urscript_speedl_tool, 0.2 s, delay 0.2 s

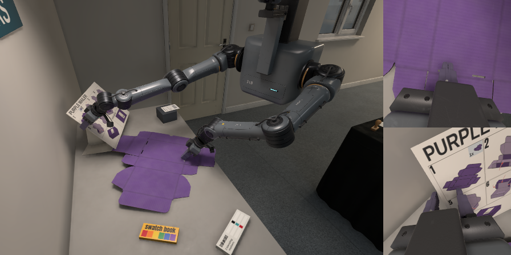R -525 565 878, -68 71 17, 23 -1 97, 42. L -28 741 840, -58 81 9, 16 1 99, 0. Base. Camera 760, 1 55 84, 100 -2 0

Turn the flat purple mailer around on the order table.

speedl(in_tool([-0.002, -0.002, -0.001, 0.00, 0.00, 0.00]), a=5) # right
rq_move(142) # right
speedl(in_tool([0.000, 0.000, 0.000, 0.00, 0.00, 0.00]), a=5) # left
rq_move(241) # left
set_base([0.000, 0.000, 0.00])
